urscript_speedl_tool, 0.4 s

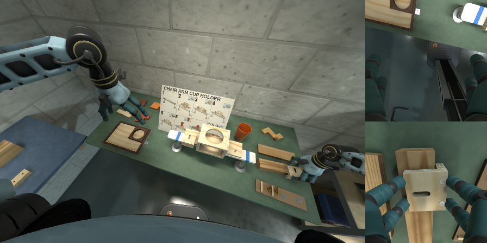R 576 645 184, 0 100 0, -24 0 -97, 50, tips 19 -33 131, 19 33 131, -19 34 131, -19 -32 131. L -202 325 283, 0 100 0, 99 0 -11, 112, tips 19 66 131, 19 -66 131, -19 -66 131, -19 66 131. Base. Camera 698, 0 78 62, 100 0 0

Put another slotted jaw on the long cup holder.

speedl(in_tool([-0.013, -0.001, -0.097, 0.00, 0.00, 0.00]), a=5) # right
rq_move(175) # right
set_thumb([0.000, 0.000, 0.000]) # right
set_index([0.000, 0.000, 0.000]) # right
set_middle([0.000, 0.000, 0.000]) # right
set_ring([0.000, 0.000, 0.000]) # right
speedl(in_tool([0.000, 0.000, 0.000, 0.00, 0.00, 0.00]), a=5) # left
rq_move(0) # left
set_thumb([0.000, 0.000, 0.000]) # left
set_index([0.000, 0.000, 0.000]) # left
set_middle([0.000, 0.000, 0.000]) # left
set_ring([0.000, 0.000, 0.000]) # left
set_base([0.000, 0.000, 0.000])
